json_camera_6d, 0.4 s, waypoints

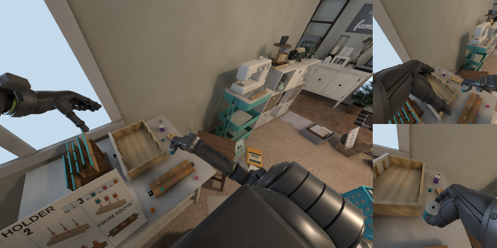R -80 140 711, -41 71 58, -20 -69 70, 17, tips 13 18 104, 13 60 105, 5 37 53, -9 35 48, -18 34 44. L -270 -22 358, 49 56 67, 18 68 -71, 81, tips 13 10 103, 18 -89 104, 3 -90 105, -11 -90 102, -24 -88 86. Base. Head -34 44. Camera 716, 0 -72 -70
{"right": {"position": [-0.080, 0.140, 0.711], "rotation": [-0.890, -0.170, -0.424, -0.202, -0.686, 0.699], "gripper": 0.017, "thumb": [0.013, 0.018, 0.104], "index": [0.013, 0.060, 0.105], "middle": [0.005, 0.037, 0.053], "ring": [-0.009, 0.035, 0.048], "little": [-0.018, 0.034, 0.044]}, "left": {"position": [-0.270, -0.022, 0.358], "rotation": [0.851, -0.471, -0.233, 0.184, 0.682, -0.708], "gripper": 0.081, "thumb": [0.013, 0.010, 0.103], "index": [0.018, -0.089, 0.104], "middle": [0.003, -0.090, 0.105], "ring": [-0.011, -0.090, 0.102], "little": [-0.024, -0.088, 0.086]}, "base": [0.000, 0.000, 0.000], "head": [-0.600, 0.766]}

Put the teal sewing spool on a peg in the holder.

{"right": {"position": [-0.103, 0.167, 0.603], "rotation": [-0.801, -0.006, -0.598, -0.471, -0.611, 0.636], "gripper": 0.002, "thumb": [0.014, 0.030, 0.102], "index": [0.014, 0.047, 0.103], "middle": [0.005, 0.037, 0.054], "ring": [-0.008, 0.034, 0.048], "little": [-0.017, 0.034, 0.044]}, "left": {"position": [-0.270, -0.022, 0.358], "rotation": [0.851, -0.471, -0.232, 0.185, 0.682, -0.708], "gripper": 0.081, "thumb": [0.013, 0.010, 0.103], "index": [0.018, -0.089, 0.104], "middle": [0.003, -0.089, 0.105], "ring": [-0.011, -0.090, 0.102], "little": [-0.024, -0.088, 0.086]}, "base": [0.000, 0.000, 0.000], "head": [-0.600, 0.766]}
